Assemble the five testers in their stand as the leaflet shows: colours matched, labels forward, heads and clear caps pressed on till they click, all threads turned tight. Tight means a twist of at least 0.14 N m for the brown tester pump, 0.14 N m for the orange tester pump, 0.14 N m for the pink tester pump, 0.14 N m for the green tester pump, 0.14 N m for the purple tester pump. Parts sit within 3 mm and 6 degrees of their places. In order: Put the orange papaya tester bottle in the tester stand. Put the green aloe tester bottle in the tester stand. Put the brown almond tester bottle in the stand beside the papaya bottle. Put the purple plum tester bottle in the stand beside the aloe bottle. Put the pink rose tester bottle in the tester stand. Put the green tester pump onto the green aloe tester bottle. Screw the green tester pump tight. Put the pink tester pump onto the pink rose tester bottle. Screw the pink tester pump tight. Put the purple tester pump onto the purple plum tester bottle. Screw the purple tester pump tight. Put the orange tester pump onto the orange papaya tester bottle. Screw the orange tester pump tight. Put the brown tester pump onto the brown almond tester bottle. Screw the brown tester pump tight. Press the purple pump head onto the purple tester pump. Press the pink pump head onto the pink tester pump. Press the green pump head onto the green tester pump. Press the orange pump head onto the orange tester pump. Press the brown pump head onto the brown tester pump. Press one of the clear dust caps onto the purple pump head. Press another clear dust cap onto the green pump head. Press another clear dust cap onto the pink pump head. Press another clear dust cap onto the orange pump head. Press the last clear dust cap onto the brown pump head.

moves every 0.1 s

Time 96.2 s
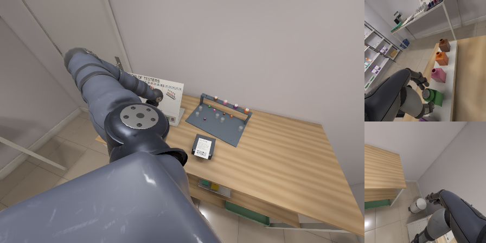C551 R620553170500600500589500546096t515488623i521606624m504606625r487607622l472604602e567558109 L444656369500600501581500559037t515479624i524427625m506427625r490460565l479461559e426551346 E563551

L500500500500443500500l500500501
L500499501499443500500
L499500500500443499500e493505495
L499500500500443499500
L499500500500443499500e484504486
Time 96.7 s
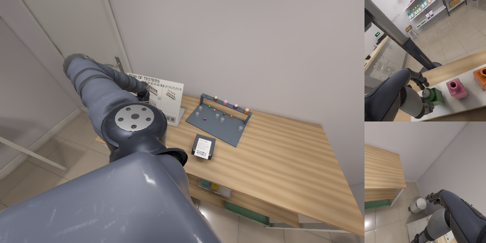C551 R620553170500600500589500546096t515488623i521606624m504606625r487607622l472604602e567558109 L444656369500600500489500599037t515479624i524427625m506427625r490460566l479461560e424554344 E563551

L499500500500443500500
L499500499500443500500e475502473
L499500499501443500500
L499500499501443499500e471500461
L498499499501443499500
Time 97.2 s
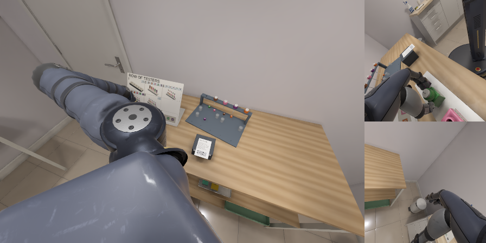C551 R620553170500600500589500546096t515488623i521606624m504606625r487607622l472604602e567558109 L444656369499600500413500549037t515479624i524427625m506427625r490460566l479461560e413554330 E563551

L499500498500443499500
L499500498500445500500e481491462
L500500499501449500500
L500499499501462500500
L499499499501481500500
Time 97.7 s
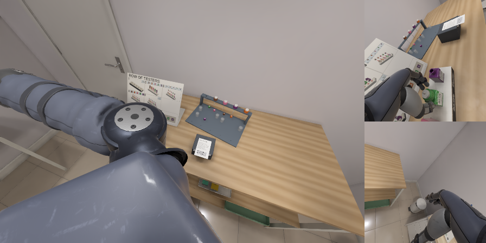C551 R620553170500600500589500546096t515488623i521606624m504606625r487607622l472604602e567558109 L444656369500600499410500457037t515479624i524427625m506427625r490460566l479461560e404550313 E563551

hold
hold
hold
Lt500495500i500505500m500504500
hold
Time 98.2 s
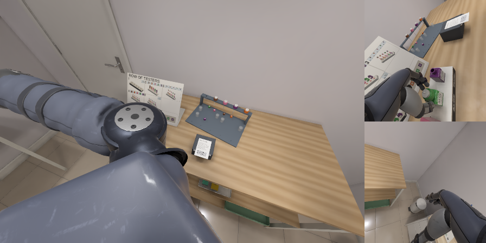C551 R620553170500600500589500546096t515488623i521606624m504606625r487607622l472604602e567558109 L444656369500600500410500456033t515477624i524429625m506429625r490460566l479461560e404549312 E563551

Lt500495500i500505500m500505500
Lt500496500i500505500m500505500
Lt500496500i500505500
Lt500496500i500505500m500505500
Lt500499500i499501500m500501500
Lt501487496i499506498m500505498r500500499l500500499
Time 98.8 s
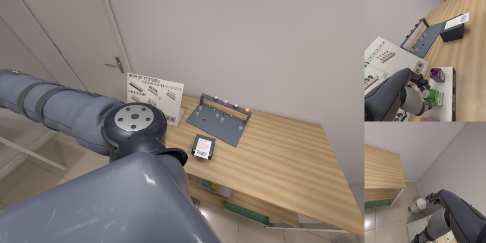C551 R620553170500600500589500546096t515488623i521606624m504606625r487607622l472604602e567558109 L444656369500600500410500456024t515474625i524435626m506434626r490460566l479461560e404549312 E563551

Lt502475491i498511496m500510495r500500497l501500497
Lt503469488i498515495m499514494
L500501500500507500500r500500497
L501502500500521500500i497516495m499515494r500500497l501500497
L501502500500535500500e507511519
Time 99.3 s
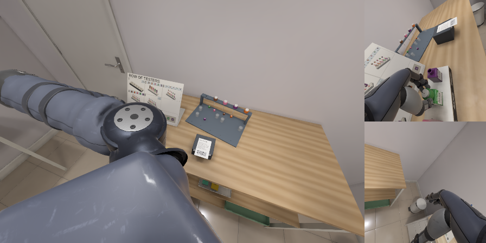C551 R620553170500600500589500546096t515488623i521606624m504606625r487607622l472604602e567558109 L444656369500600501403500475020t516471624i524436625m505436625r491460561l479461556e404551314 E563551

L500502501500546501500r500500497
L500502501499552501500t502471488m501513494r500500497l500500498e516512535
L500502501499554501500
L500502501499554500500
L501502500500554500500r499499498l500499499e526504537
